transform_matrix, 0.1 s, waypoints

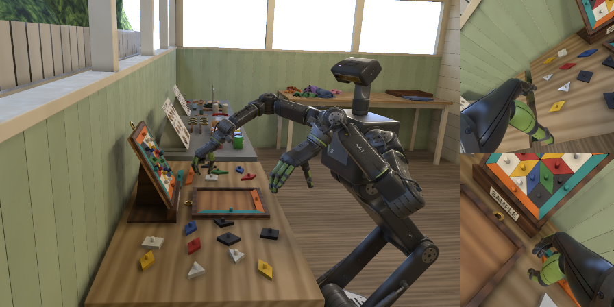R 578 -304 83, 0 0 -100, 100 5 0, 32, tips 15 24 124, 24 70 125, 7 70 125, -10 40 66, -21 39 60. L 453 379 259, 0 0 -100, -100 0 0, 96, tips 15 12 123, 21 -106 124, 4 -106 125, -13 -107 122, -28 -104 102. Base. Camera 915 1416 666, -25 -93 -27, -97 25 3
right matrix: -0.050 0.999 -0.001 0.578 0.999 0.050 -0.002 -0.304 -0.002 -0.001 -1.000 0.083; gripper: 0.032; thumb: 0.015 0.024 0.124; index: 0.024 0.070 0.125; middle: 0.007 0.070 0.125; ring: -0.010 0.040 0.066; little: -0.021 0.039 0.060
left matrix: 0.000 -1.000 -0.002 0.453 -1.000 0.000 -0.001 0.379 0.001 0.002 -1.000 0.259; gripper: 0.096; thumb: 0.015 0.012 0.123; index: 0.021 -0.106 0.124; middle: 0.004 -0.106 0.125; ring: -0.013 -0.107 0.122; little: -0.028 -0.104 0.102
base: 0.000 0.000 0.000

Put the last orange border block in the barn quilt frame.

right matrix: -0.059 0.998 0.002 0.587 0.998 0.059 -0.004 -0.363 -0.005 0.002 -1.000 0.084; little: -0.022 0.039 0.060
left matrix: 0.000 -1.000 -0.001 0.453 -1.000 0.000 -0.001 0.378 0.001 0.001 -1.000 0.259
base: 0.000 0.000 0.001
